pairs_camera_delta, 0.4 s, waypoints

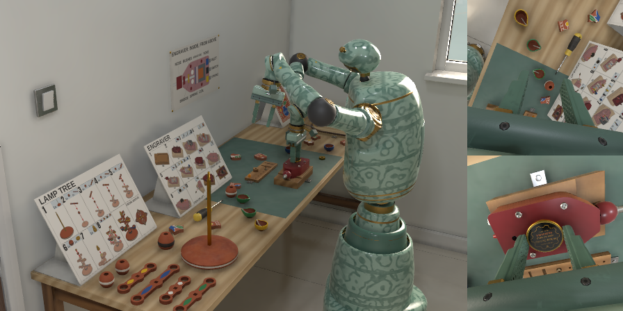R 264 8 2597, -1 93 38, -47 33 -82, 47. L 99 -122 2178, -24 94 23, -95 -27 13, 43. Base. Camera 1079, 1 -93 -38

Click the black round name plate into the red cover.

R: position x=+0 y=+5 z=+2 grip=-3 | L: position x=+0 y=+0 z=+0
